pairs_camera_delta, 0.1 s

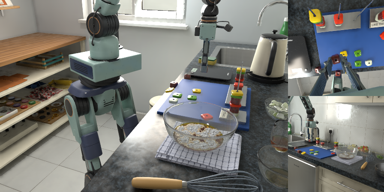R 260 -130 1077, 0 91 41, -23 39 -89, 28. Base. Camera 442, 0 -91 -41

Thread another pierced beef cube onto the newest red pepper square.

position x=+35 y=-17 z=-31 rotation rx=+0.0 ry=+2.7 rz=+1.2 grip=-3
